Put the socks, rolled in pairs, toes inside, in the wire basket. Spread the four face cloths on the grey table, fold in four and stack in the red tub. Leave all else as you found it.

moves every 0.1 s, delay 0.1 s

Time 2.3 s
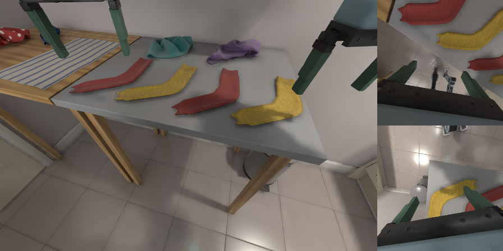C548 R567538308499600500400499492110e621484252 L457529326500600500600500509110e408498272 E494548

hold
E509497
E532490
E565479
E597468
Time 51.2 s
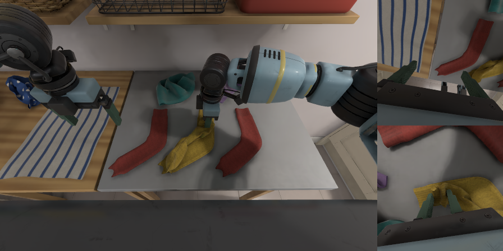C556 R521612333500600500494500400033e590547299 L440581309500600500600500500110e374520269 E500556

R500498508
R500497508500500500504
R501496509
R502495508500500499504
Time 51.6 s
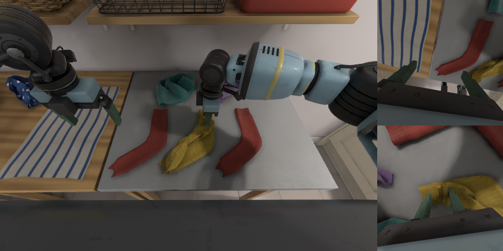C556 R521611336500600500495500400041e588547299 L440581309500600500600500500110e374520269 E500556

R502496506
R501497504500500500500
R500499502
hold
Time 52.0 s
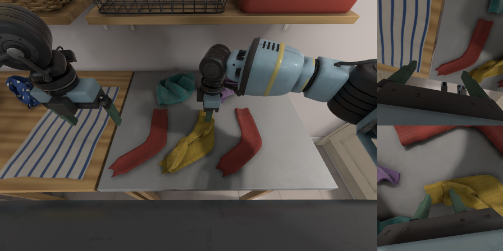C556 R522609339500600500495500400045e587546300 L440581309500600500600500500110e374520269 E500556

hold
R500500500500500500503
R500501499
R499502498500500500505
R498503498
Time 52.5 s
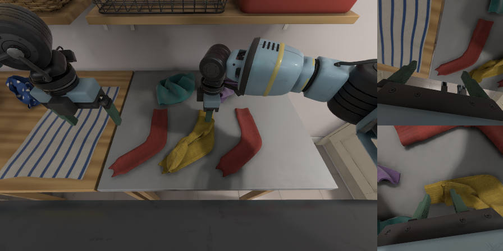C556 R522609338500600500495500400048e587546300 L440581309500600500600500500110e374520269 E500556

R498504498500500500503
R499505498
R499505498
R499505499
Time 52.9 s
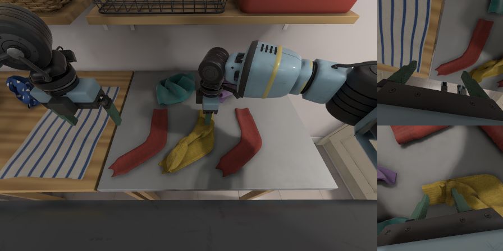C556 R521611338500600499495499400055e587547300 L440581309500600500600500500110e374520269 E500556

R500505500
R500506500
R500506500
R500506500
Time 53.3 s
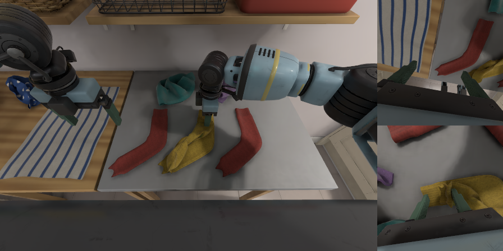C556 R521613337500600500495500400055e587548300 L440581309500600500600500500110e374520269 E500556

R500506500
R500500500
hold
hold
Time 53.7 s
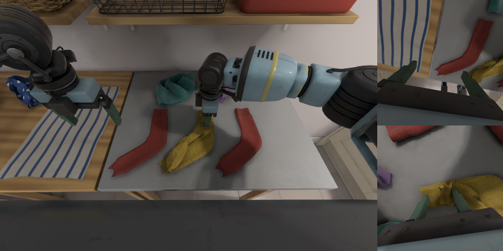C556 R521614337500600499495499400055e587549300 L440581309500600500600500500110e374520270 E500556

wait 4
R500501500
R500502500
hold
R500503500500500500493
hold
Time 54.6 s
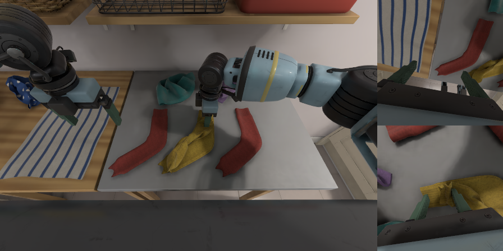C556 R521614337500600499495499400055e587549300 L440581309500600500600500500110e374520269 E500556

hold
hold
R500502500501500500493
hold
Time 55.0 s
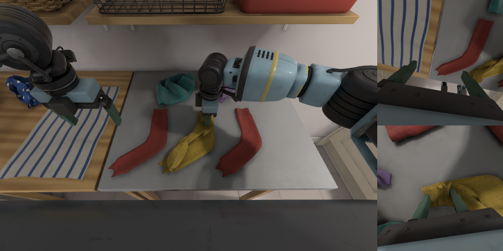C556 R521614337500600499495499400042e587549300 L440581309500600500600500500110e374520269 E500556

R501502501500500500493
hold
R500503501501500500493
hold
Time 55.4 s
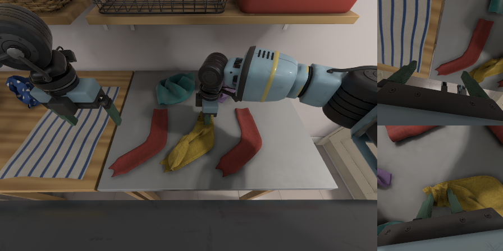C556 R521614337500600499495499400029e587549300 L440581309500600500600500500110e374520269 E500556

R500502500500501500493
hold
R500503501500500500490
R500503501501500500490
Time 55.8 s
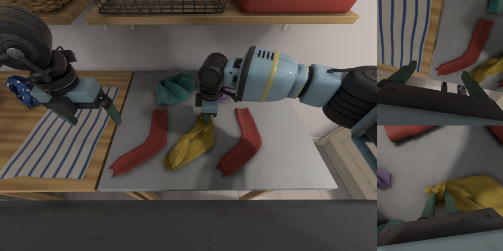C556 R521614337500600499494499400015e587549300 L440581309500600500600500500110e374520269 E500556

hold
hold
R501503501500500500495
hold
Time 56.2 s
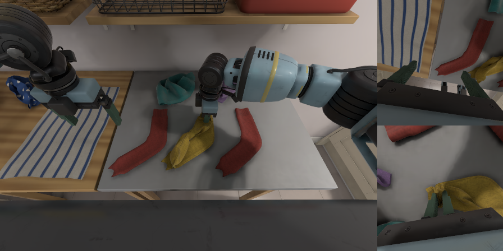C556 R521614337500600500494500400012e587549300 L440581309500600500600500500110e374520269 E500556

hold
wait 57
R500497499
R500492497502499499500
R499485495503499499500
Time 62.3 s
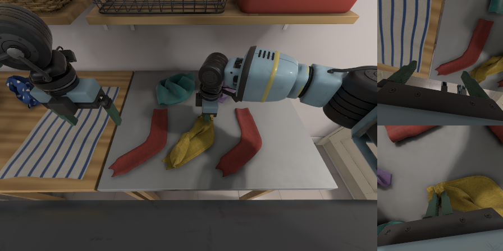C556 R521613337500600500494500400008e587549300 L440581309500600500600500500110e374520269 E500556

R498479494503499500500
R498475494504499501500
R498476494504499501500
R497475493504499502500
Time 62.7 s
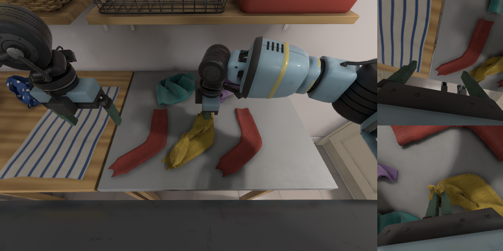C556 R520605335500600505496505400008e590545299 L440581309500600500600500500110e374520269 E500556

R496474493504499502500e507485498
R496473492505499503500e507484498
R495471492505499504500e509485497
R495470492505500504500
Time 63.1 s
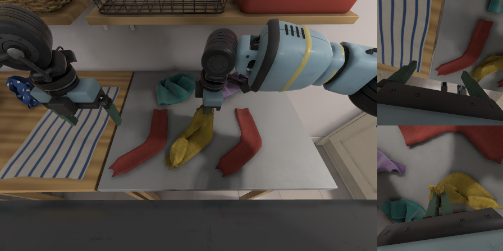C556 R519593331496599512497512401008e593538299 L440581309500600500600500500110e374520269 E500556

R495469493506500504500
R495469493507499505500
R496469493507499505500
R496469494507499504500
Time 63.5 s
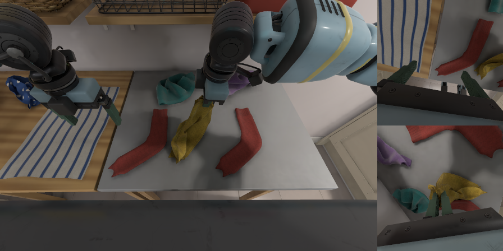C556 R516580328490597521497521402008e596533297 L440581309500600500600500500110e374520269 E500556

R496470495506499504500
R496470497506499504500e505486496
R497470499507499505500e505484495
R498469500507499505500
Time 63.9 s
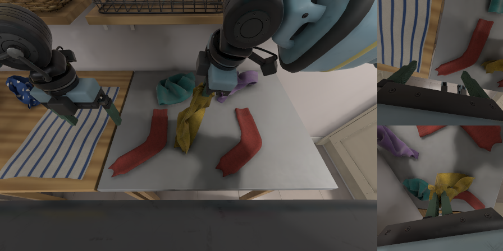C556 R515566325483594531497531405008e598527295 L440581309500600500600500500110e374520269 E500556

R498468499507500504500
R497466500508500505500
R497465500509500505500
R498464500509500505500
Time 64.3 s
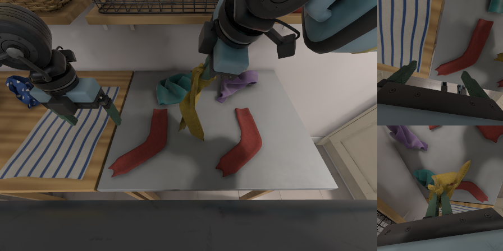C556 R514551325476588542495541409008e601521293 L440581309500600500600500500110e374520269 E500556

R498464500509500505500e505484493
R498465501509500506500
R498467501509500506500
R498470500508500505500
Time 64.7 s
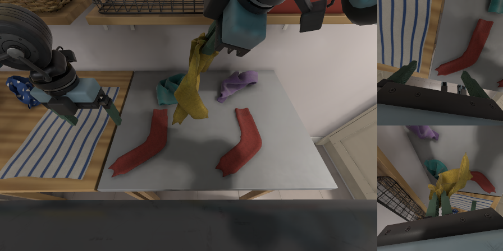C556 R513536325470579553491553416008e603515290 L440581309500600500600500500110e374520269 E500556

R498472500507500504500
R499476501506500503500
R499480501505500503500
R499486500504500502500
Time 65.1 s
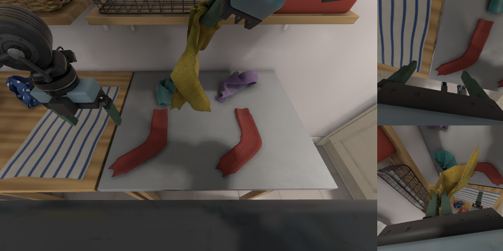C556 R512523325465571562487562422008e603511289 L440581309500600500600500500110e374520269 E500556

R500493500503500501500
R500497500
hold
hold
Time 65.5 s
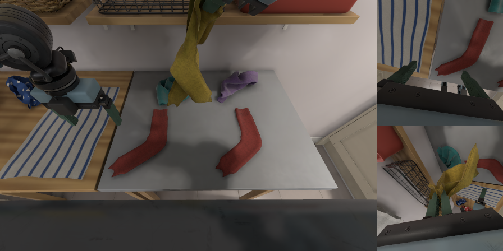C556 R512519325464567565486565425007e604510288 L440581309500600500600500500110e374520269 E500556

hold
hold
hold
hold
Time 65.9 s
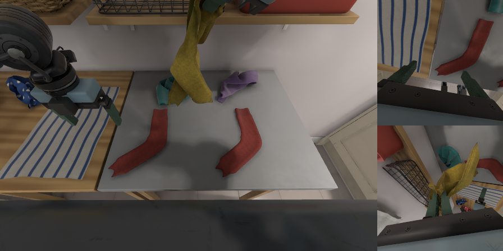C556 R512519325464567565486565425007e604510288 L440581309500600500600500500110e374520269 E500556

hold
hold
hold
hold
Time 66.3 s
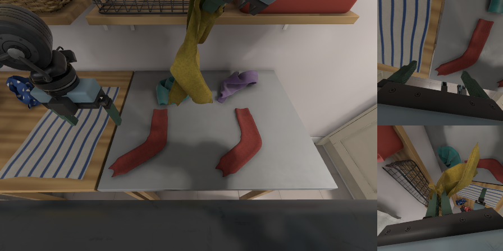C556 R512519325464567565486565425007e603510288 L440581309500600500600500500110e374520269 E500556

hold
hold
hold
hold
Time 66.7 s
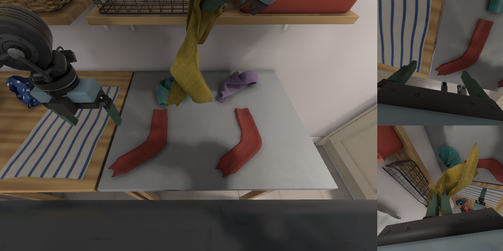C556 R512519325464567565486565425007e603510288 L440581309500600500600500500110e374520269 E500556

hold
hold
hold
R500500500500499499500
R500500500501498498500
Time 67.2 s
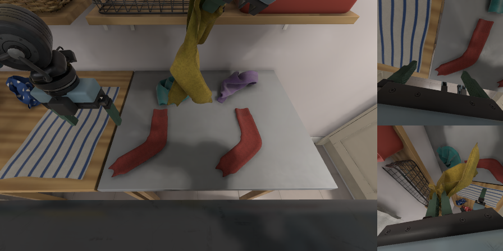C556 R512519325464567564486565425007e603510288 L440581309500600500600500500110e374520269 E500556

R500500500502497497500
R500500500503495495500
R500500500504493494500
R500500500504492493500
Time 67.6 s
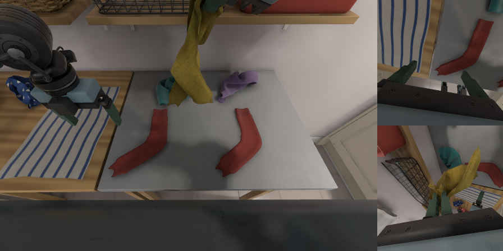C556 R512519325464567564495568427007e603510288 L440581309500600500600500500110e374520269 E500556

R500500500505491491500
R500500500506490490500
R500500500506489490500e502496497
R500500500506488489500
